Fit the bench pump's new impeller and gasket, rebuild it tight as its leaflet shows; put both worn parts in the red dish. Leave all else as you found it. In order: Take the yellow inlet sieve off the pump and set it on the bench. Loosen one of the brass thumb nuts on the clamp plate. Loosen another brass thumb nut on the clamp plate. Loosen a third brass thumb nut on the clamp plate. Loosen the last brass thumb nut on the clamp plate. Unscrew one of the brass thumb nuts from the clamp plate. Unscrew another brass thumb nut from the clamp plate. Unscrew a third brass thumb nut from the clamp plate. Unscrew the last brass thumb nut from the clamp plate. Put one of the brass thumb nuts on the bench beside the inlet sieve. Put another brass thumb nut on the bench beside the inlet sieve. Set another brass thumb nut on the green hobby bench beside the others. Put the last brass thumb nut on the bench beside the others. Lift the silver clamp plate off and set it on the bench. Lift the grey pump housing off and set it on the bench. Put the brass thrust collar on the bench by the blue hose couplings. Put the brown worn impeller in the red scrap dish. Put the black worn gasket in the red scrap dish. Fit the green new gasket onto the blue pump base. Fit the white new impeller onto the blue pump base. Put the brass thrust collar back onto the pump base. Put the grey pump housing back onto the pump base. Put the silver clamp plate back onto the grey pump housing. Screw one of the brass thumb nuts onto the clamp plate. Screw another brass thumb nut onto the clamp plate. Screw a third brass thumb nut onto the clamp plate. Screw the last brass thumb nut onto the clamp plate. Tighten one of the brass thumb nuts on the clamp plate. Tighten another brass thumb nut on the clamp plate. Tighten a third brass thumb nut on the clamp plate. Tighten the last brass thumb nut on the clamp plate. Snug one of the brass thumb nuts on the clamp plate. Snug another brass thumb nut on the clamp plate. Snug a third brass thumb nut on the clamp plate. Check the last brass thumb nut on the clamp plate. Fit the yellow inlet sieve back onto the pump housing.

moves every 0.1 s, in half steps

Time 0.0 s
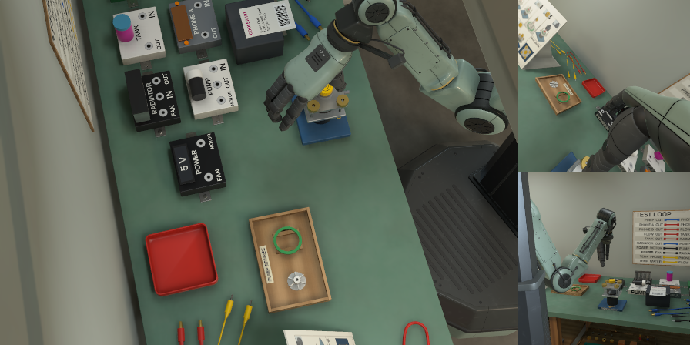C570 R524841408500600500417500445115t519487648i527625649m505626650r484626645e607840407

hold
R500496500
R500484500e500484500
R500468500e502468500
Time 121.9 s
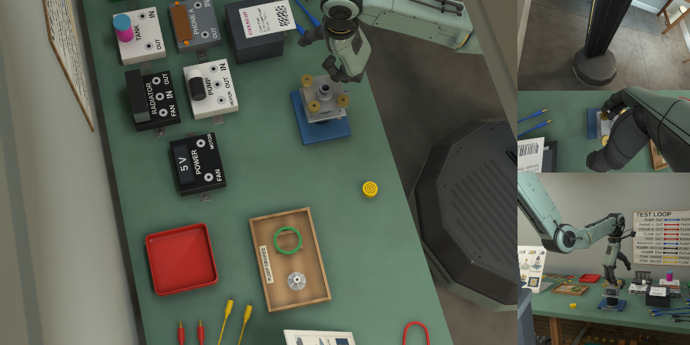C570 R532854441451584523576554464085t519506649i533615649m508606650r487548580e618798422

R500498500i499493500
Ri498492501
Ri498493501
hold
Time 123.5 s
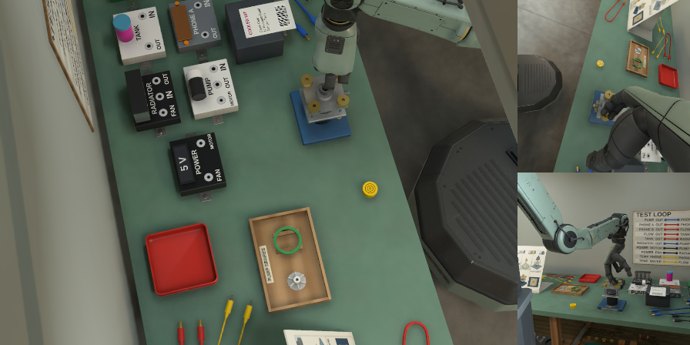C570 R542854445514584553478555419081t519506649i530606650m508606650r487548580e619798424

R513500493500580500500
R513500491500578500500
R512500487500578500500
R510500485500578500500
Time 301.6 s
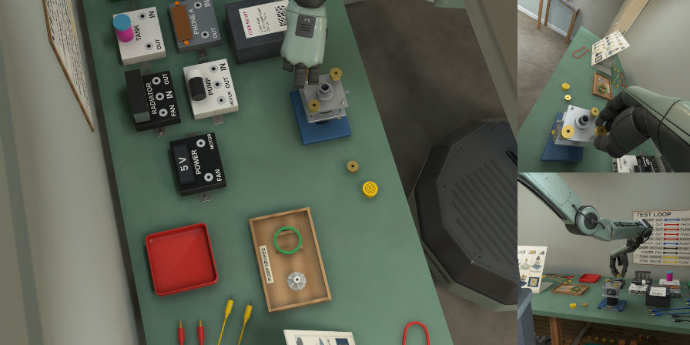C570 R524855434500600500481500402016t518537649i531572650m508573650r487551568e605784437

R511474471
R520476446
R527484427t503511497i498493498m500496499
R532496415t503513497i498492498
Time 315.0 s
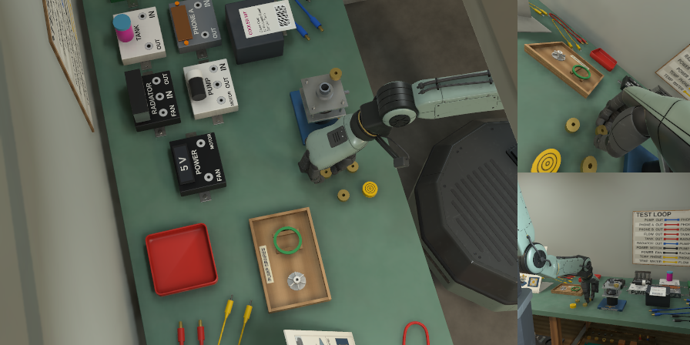C570 R535893393500600500403500476015t519538649i531573650m508572649r487552567e645811411

Rt500501500i500499500m500499500
Rt500499500i500501500m500501500
hold
Rt500499500i500501500m500501500
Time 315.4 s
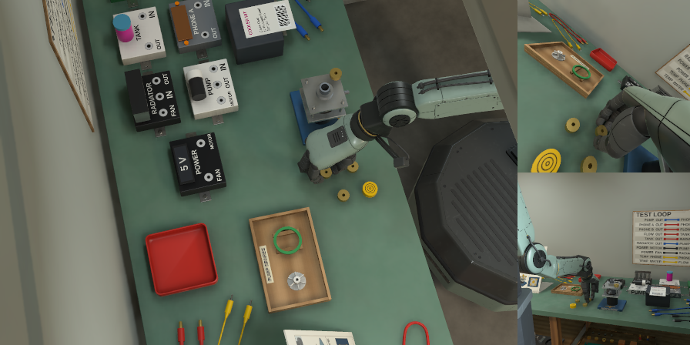C570 R535893393500600500403500476019t519536649i531575650m508574650r487552567e645811411

Ri500501500m500502500
Rt500495500i500505500m500506500r500500501
Rt500494500i499507500m500507500r500498505
Rt500496499i499505499m500505500r500499506
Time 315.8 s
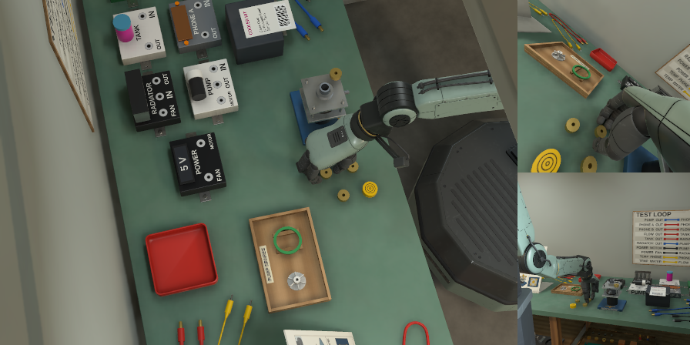C570 R535893393500600500403500476027t519533649i531579650m508579650r487551569e645811411

Rr500499506
Rt501500500r500499506
Rr500498505
Rr500498504
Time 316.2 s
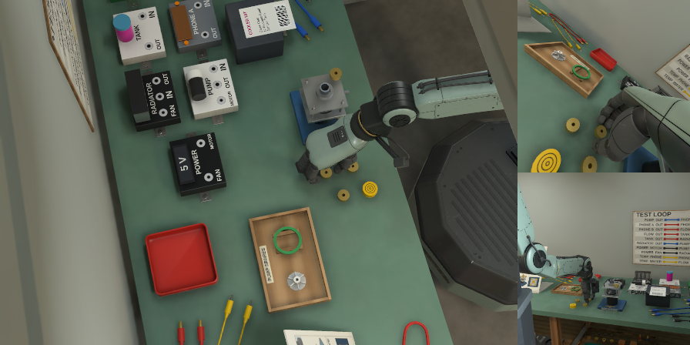C570 R535893393500600500403500476031t520531649i530581649m508581650r487549577e645811411

hold
hold
Rr500500501
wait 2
R500480500
R500456500
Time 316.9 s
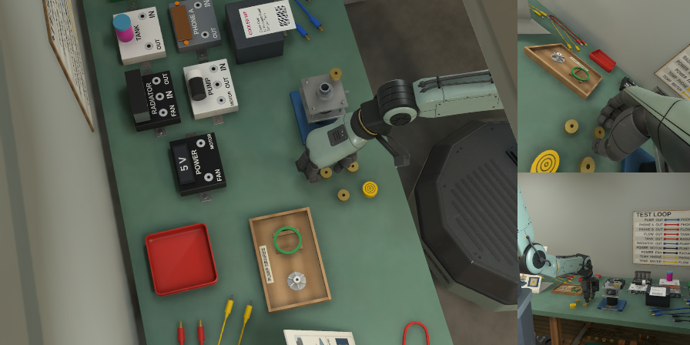C570 R535890393500600500403500476031t520531649i530581649m508581650r487548580e646811411

R502444500
R500438500
R500436500
R500436502500502498500
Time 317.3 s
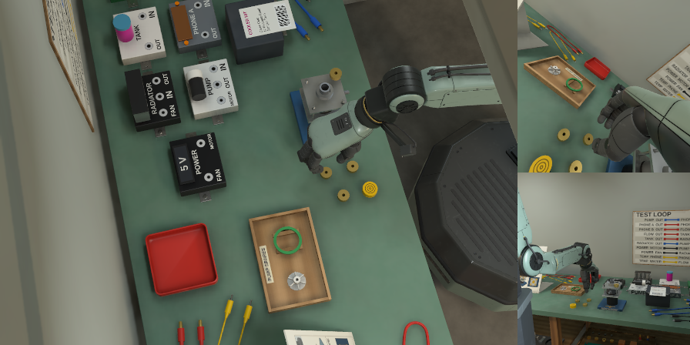C570 R535876393500600500403500477031t520531649i530581649m508581650r487548580e649812412

R501428512500510498500
R501418526500516500500
R505420547500520500500
R506426565500522498500
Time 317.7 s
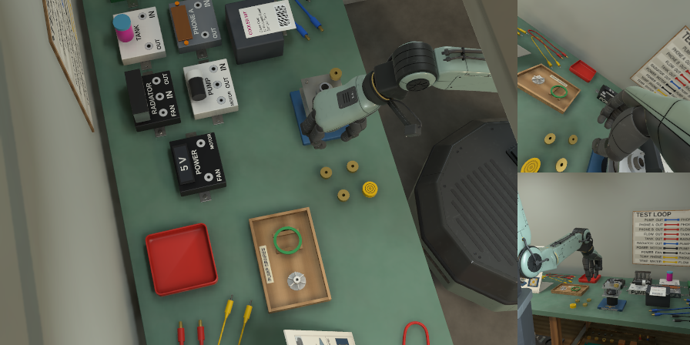C570 R536858401499600500401499489031t520531649i530581649m508581650r487548580e651812412

R507440581500522498500
R507454591500522498500
R509472598500522498500
R508488600502522498500
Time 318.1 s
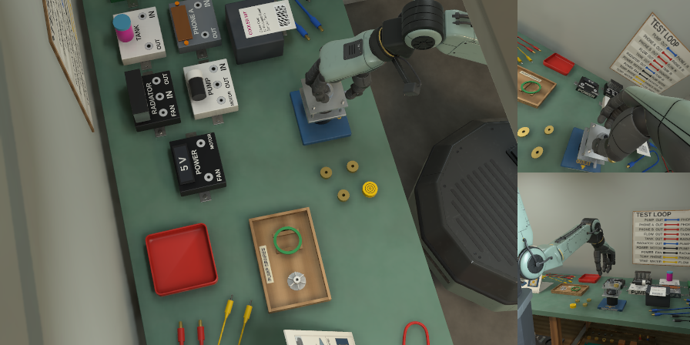C570 R538850421500600499400500506031t520531649i530581649m508581650r487548580e652812415

R509508594502520498500
R509520580502518500500
R506528553502514500500
R503528529500510500500
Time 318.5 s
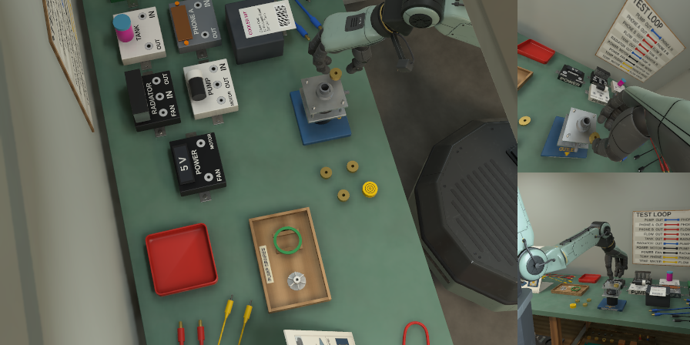C570 R539854436500600499402500518031t520531649i530581649m508581650r487548580e653813418

R501518512
R500506504502502500500
R500500500
hold
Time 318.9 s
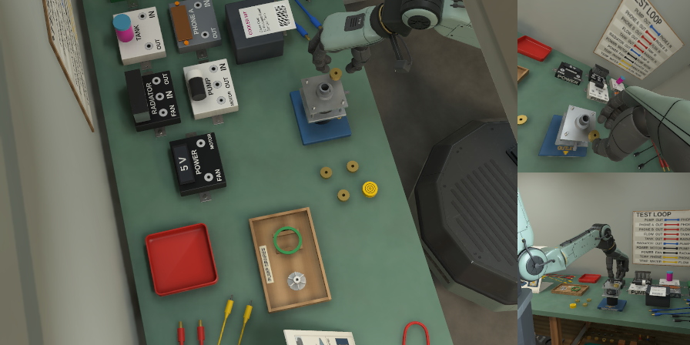C570 R539855437500600500402500520031t520531649i530581649m508581650r487548580e653813418

hold
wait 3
R500520500
R500538500
R500538500
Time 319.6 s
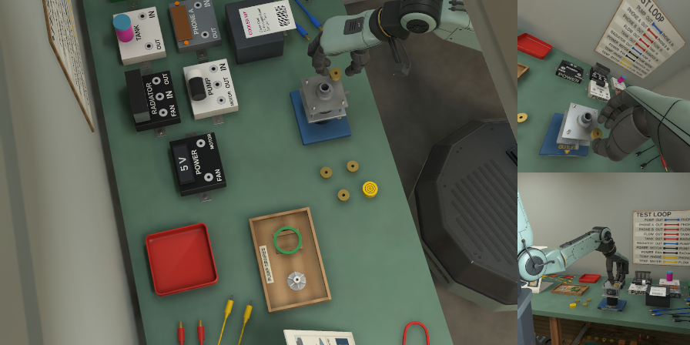C570 R539860437500600500402500520031t520531649i530581649m508581650r487548580e653813418

R500528500
R502514500
hold
R500500500
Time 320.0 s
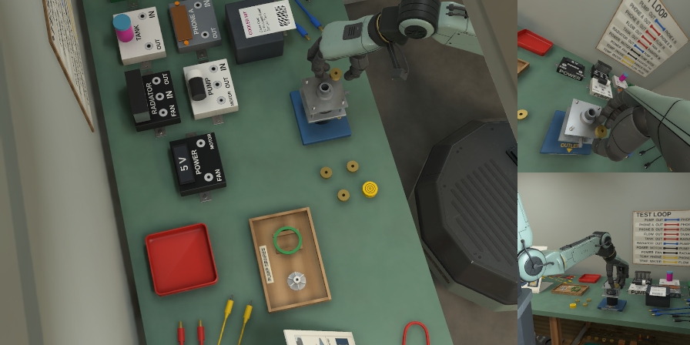C570 R539863437500600500402500520031t520531649i530581649m508581650r487548580e654813418

hold
Rt500502500m500499500
Rt500505500i500497500m500495500
hold
Rt500505500i500497500m500495500
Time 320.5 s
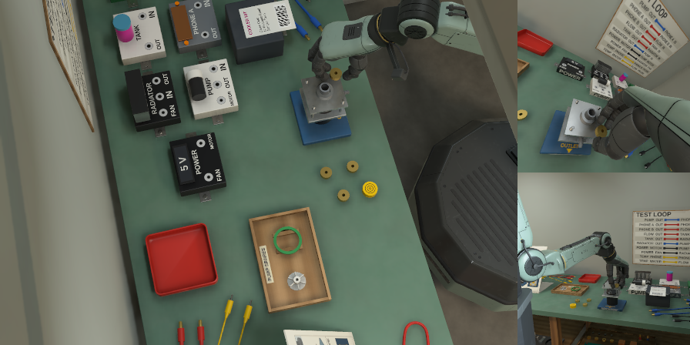C570 R539864437500600500402500520024t520535649i530579649m508577650r487548580e654813418

Rt500504500i500497500m500495500
Rt499504500i500497500m500495500
Rt499499500i500497501m500501500
Ri500497501
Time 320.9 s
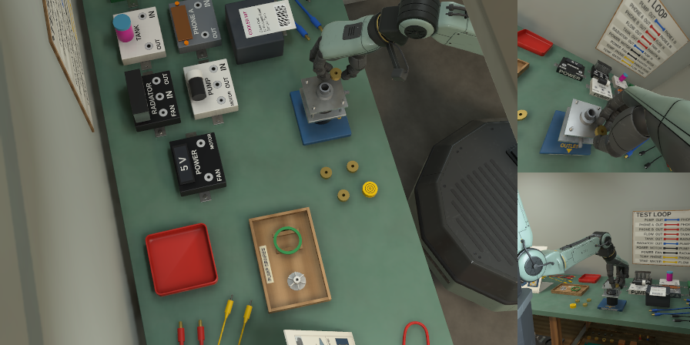C570 R539863437500600500402500520019t520537649i530576650m509575650r487548580e654813418

Ri500496500
Ri500494500
Rt500502500i500498500m500499500
Rt501506499i500497499m500497499r500500499
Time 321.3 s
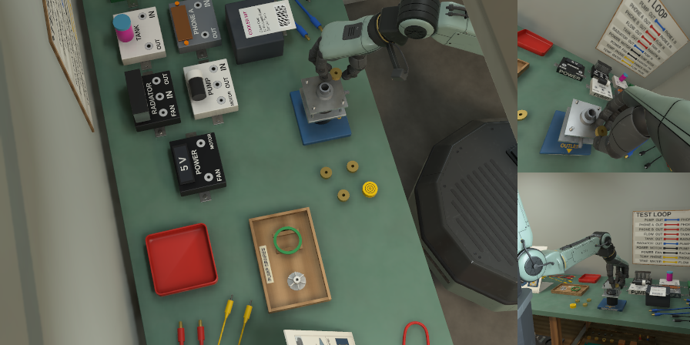C570 R539863437500600500402500520019t519536649i531572651m508576650r487548580e654813418

Rt501507498r500500496
Ri499497498
Rt500506498i499496498m499497499r500500496
Rt500507498i499495498r500500497
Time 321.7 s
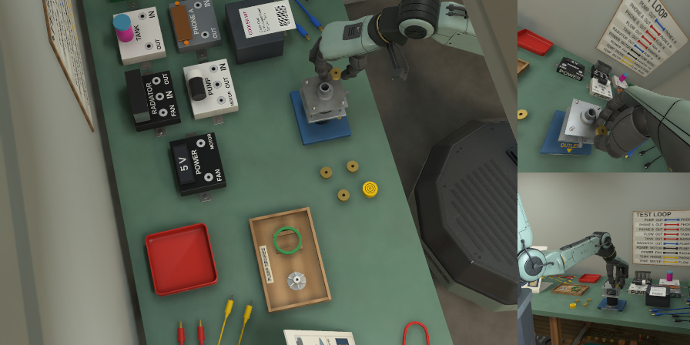C570 R539864437500600500402500520016t520538648i531572650m508575650r487548576e654813418

Rm500496499r500500497
Rr500500497
Rr500501497
Rt501507498r500501497
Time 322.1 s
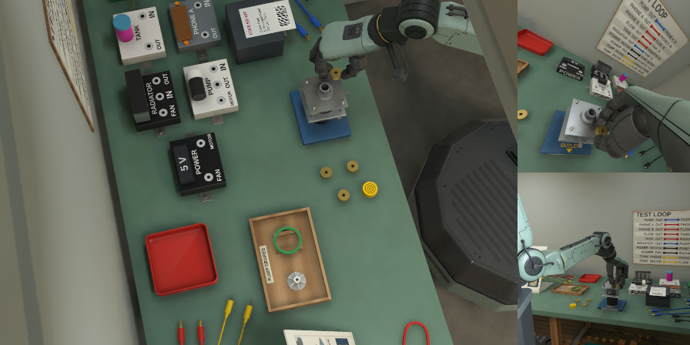C570 R539864437500600500402500520016t519539648i531572650m508575650r487549572e654813418

hold
R500498500r500501497
R500496500
R500494500
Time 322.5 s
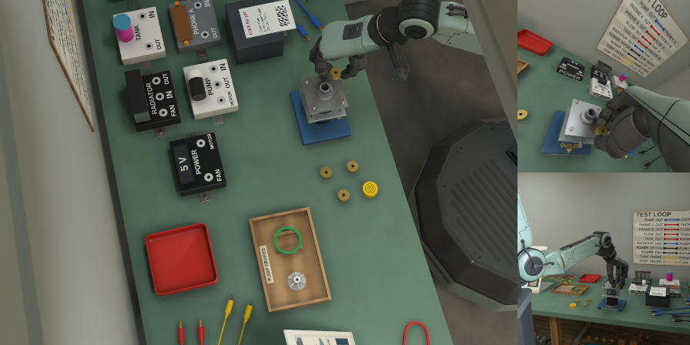C570 R539863437500600500402500520016t519539648i531572650m508575650r487550568e654813418

R500492500m499496498r500502499
R500488500
R500486500
R500482500500498500500
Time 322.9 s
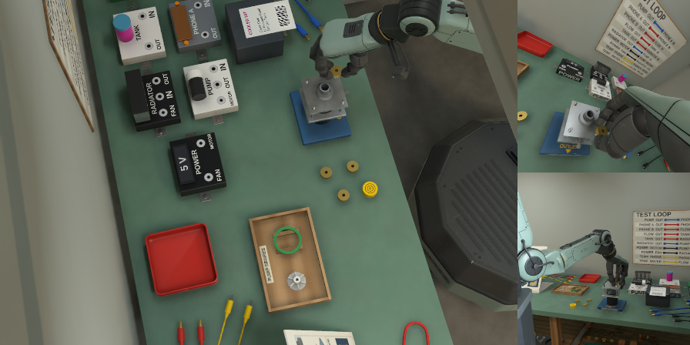C570 R539861437500600500402500520015t519539648i531572650m508574649r487552567e654813418

R500478500
R500476500
R500476500
R500486500
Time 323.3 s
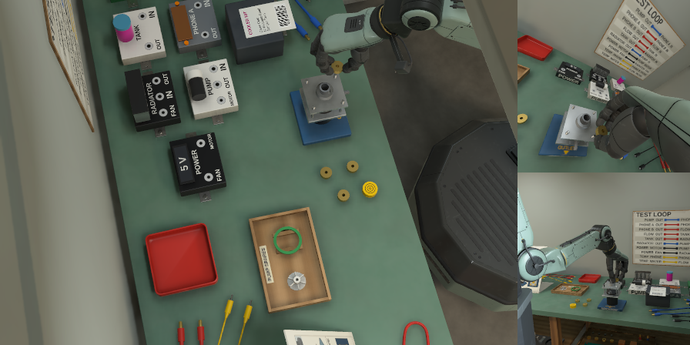C570 R539856437500600500402500519015t519539648i531572650m508574649r487552567e653813418

hold
hold
hold
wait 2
R496484485
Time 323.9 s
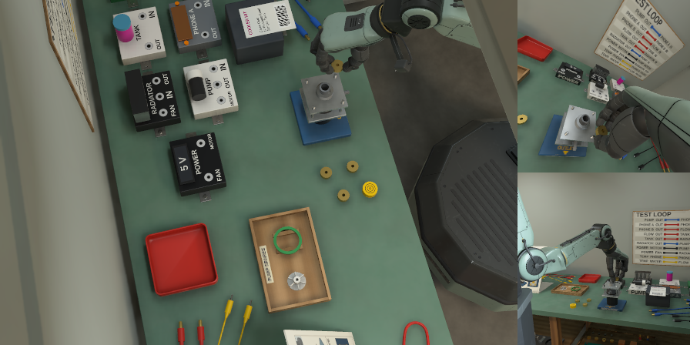C570 R539855437500600500402500519015t519539648i531572650m508574649r487552567e653813418

R488468466
R477466441
R467474420
R460488409t501509498i499495499
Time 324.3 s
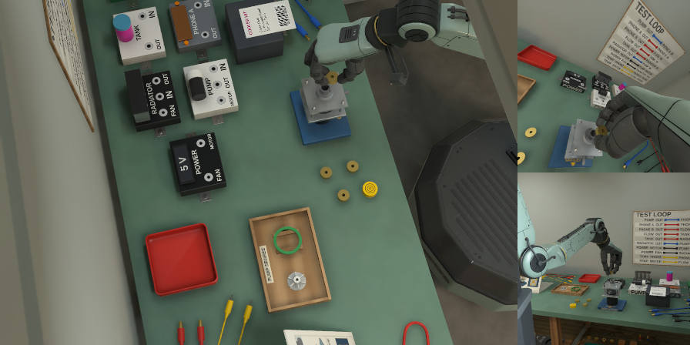C570 R535849425500600500402500519015t519539648i531572650m508574649r487552567e648812416

R461504405t501511497m500496498
R463522405i499494498m500495498
R464538409
R467556422
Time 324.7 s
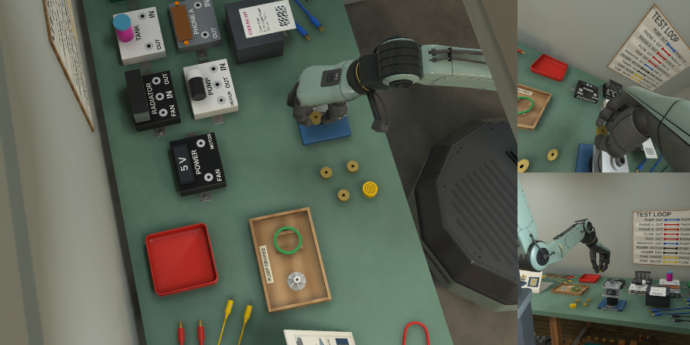C570 R526853404501600500402501519015t519539648i531572650m508574649r487552567e641809410

R473574434
R480588449
R486592462
R493584477
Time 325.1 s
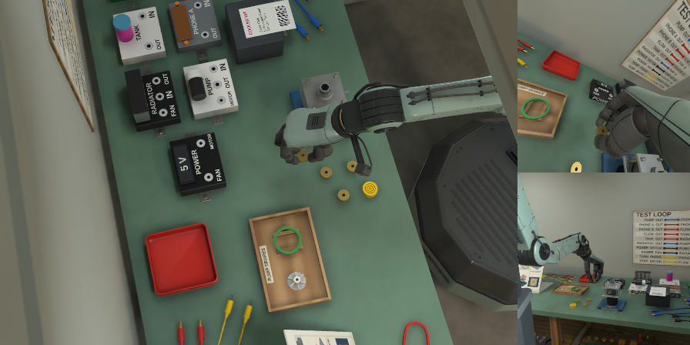C570 R521872392501600500402501519015t519539648i531572649m508574649r487552567e635807406

R495568487500502502500
R498550496
R500536500
R500528500
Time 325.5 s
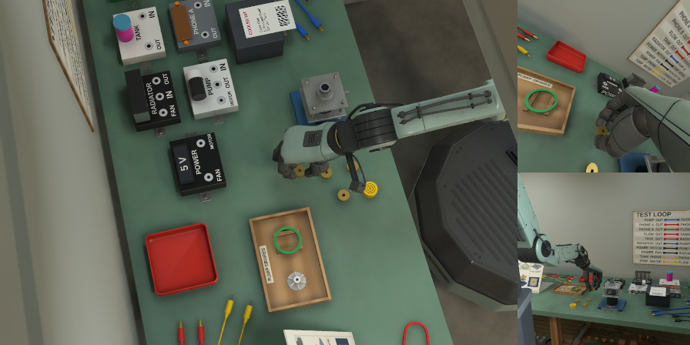C570 R520884390501600500402501520015t519539648i531572649m508574649r487552567e632806405

R502526500
R502526502t501507499i499496499m500497499
R500526502
R500524500
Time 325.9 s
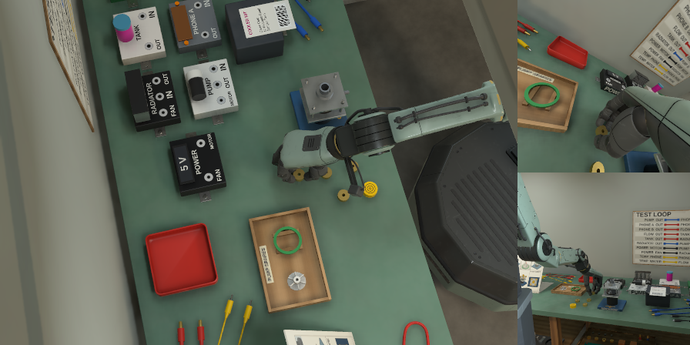C570 R520890390500600500402500520015t519539648i531572650m508574649r487552567e631805405

R500522500t501508498
R500512500
hold
hold
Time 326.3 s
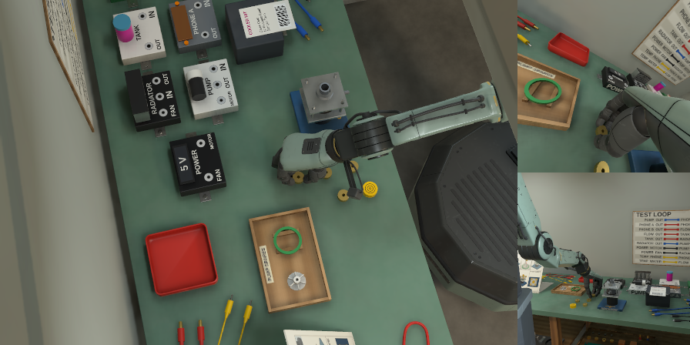C570 R520893390500600500402500520015t519539649i531572650m508574649r487552567e629804404

R502500500
Rt501506498i499497499m500498499
Rt500502500i500499500m500499500
Rt500499500i500501500m500501500
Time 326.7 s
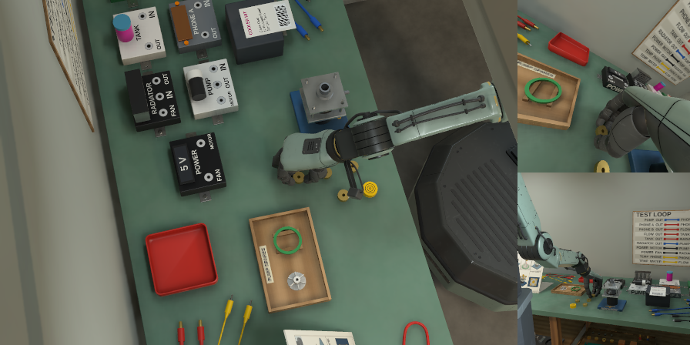C570 R520893390500600500402500520017t519538649i531573650m508575649r487552567e629804404

R500500500
Rt500499500i500501500m500501500
Rt500499500i500501500m500501500
Rt500497500i500503500m500503500
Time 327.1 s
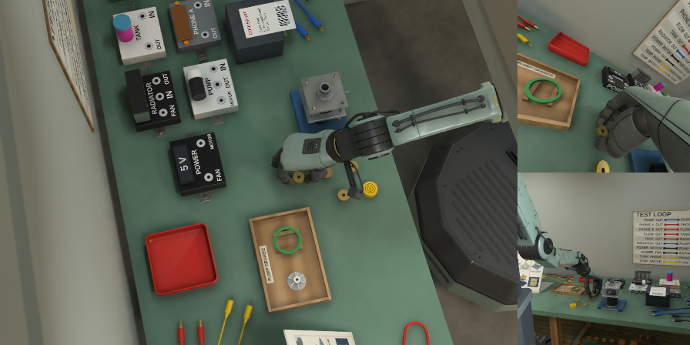C570 R520893390500600500402500520019t519537649i531574650m508576650r487552567e629804404

Rt501493500i500508500m500507500r500498503
Rt501493500i500506500r500497507
Rt501497500m500503500r500497508
Rm500499500r500498507
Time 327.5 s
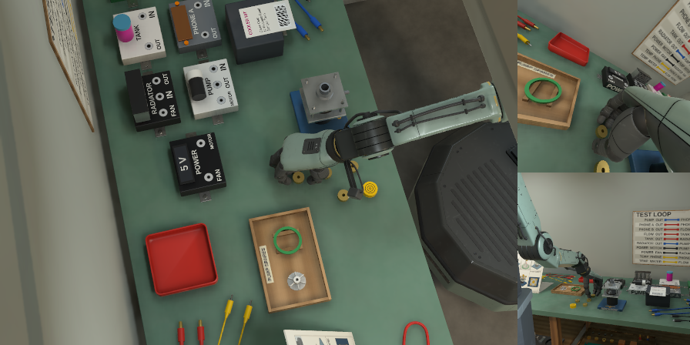C570 R520893390500600500402500520032t519531649i531580650m508582649r487549575e629804404

Rr500500505
Rr500500504
hold
hold
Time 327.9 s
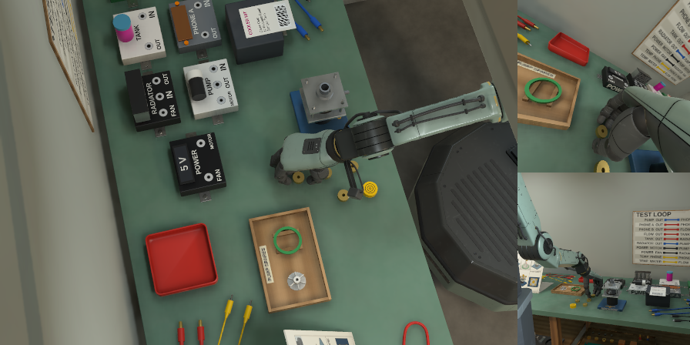C570 R520893390500600500402500520030t519531649i531580650m508581649r487548579e629804404

R500480500t500497500i500504500m501504500
R500460500t500495500i500505500m501505500
R500448500
R500442502
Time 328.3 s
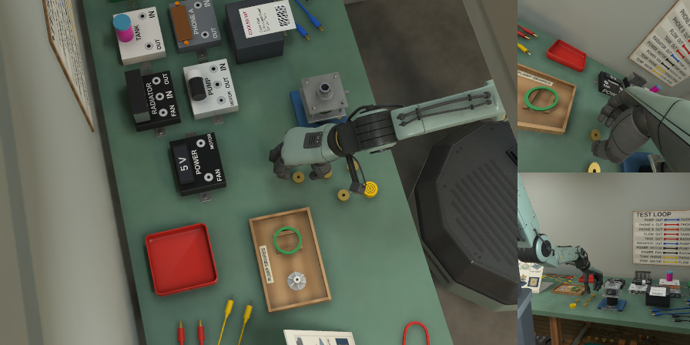C570 R520886390500600500402500520039t519527649i531585650m509585649r487548579e632806405

R501430506
R503420510
R506414519
R509412529
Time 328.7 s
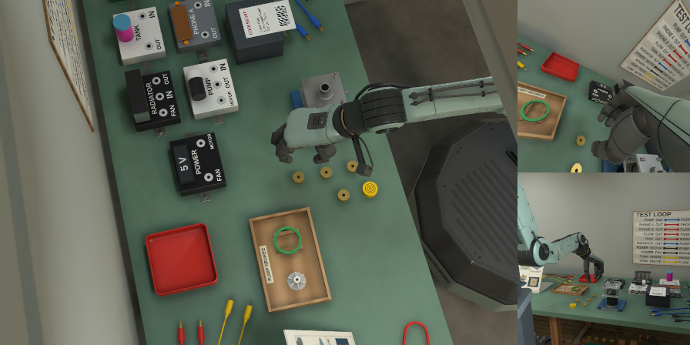C570 R521866393499600500402499520040t519526649i531585650m509586649r487548580e637808406

R513416542
R518424552
R522440569
R527458580
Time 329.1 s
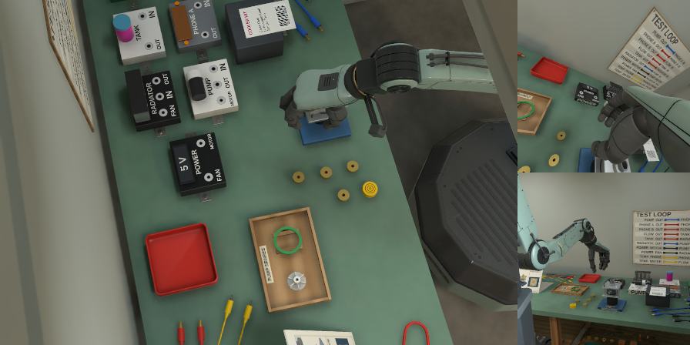C570 R526850406499600500402499520040t519526649i531585650m509586649r487548580e640809410

R528480586
R530498590
R527518580
R521530563
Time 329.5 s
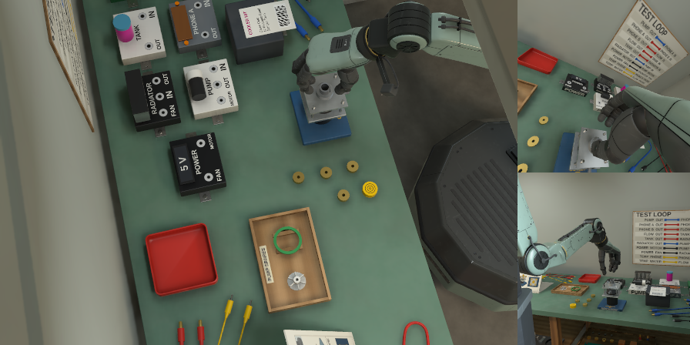C570 R532851424500600500402500520040t519526649i531585650m509586649r487548580e646811415

R514536538
R506530517
R501516506
hold
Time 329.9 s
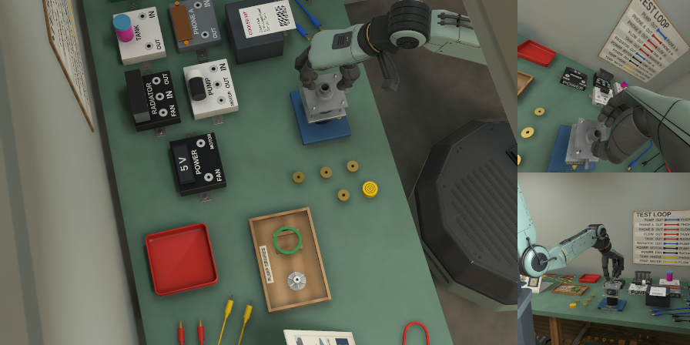C570 R533856428500600500402500520040t519526649i531585650m509586649r487548580e648812417

hold
hold
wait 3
R500520500
R502538500
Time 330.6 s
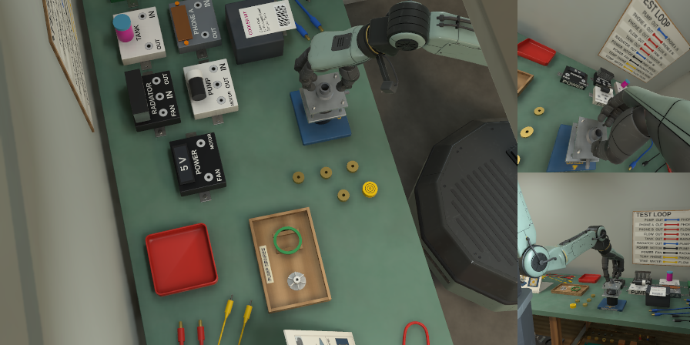C570 R533859428500600500402500520040t519526649i531585650m509586649r487548580e648812417

R502538498
R500528500
R500514500
hold
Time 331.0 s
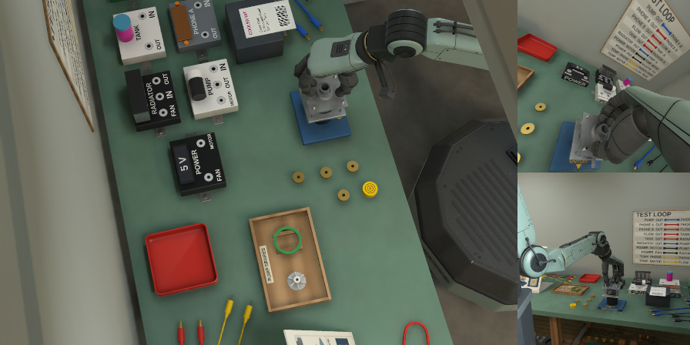C570 R533864428500600500402500520040t519526649i531585650m509585649r487548580e649812416

Rm499501501
R500502500
Rt500503500i500498500m499499501
Rt500505500i500495500m500496500
Rt500505500i500495500m500495500
Rt500504500i500495500m500495500
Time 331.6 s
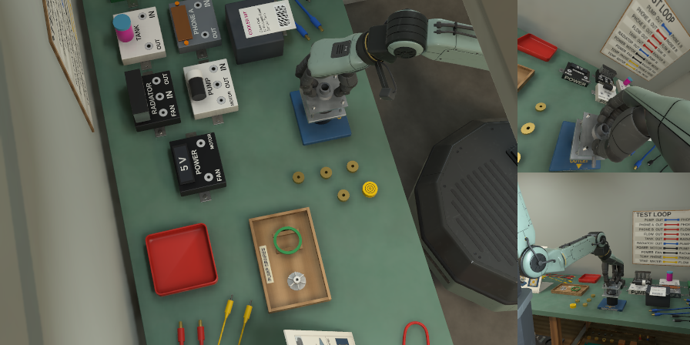C570 R533864428500600500402500520032t520530649i531582650m508582650r487548580e649812416

Rt500504500i500494500m500495500
Rt500501500i500497500m500499500
Rt500506499i499497499m500497499r500500499
Rt501514496i498494498m500494497r500500496
Rt502519494i498491497m500491496
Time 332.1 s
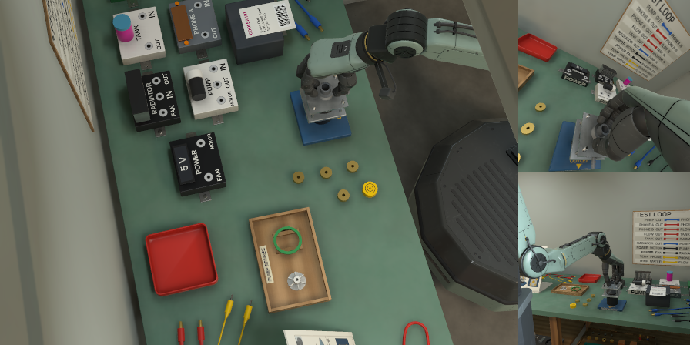C570 R533864428500600500402500520027t519533648i531579650m508579650r487548577e649812416

Rt502518495r500500496
Rt502518495i499490497m500491497r500500497
Rr500500497
Rr500500497
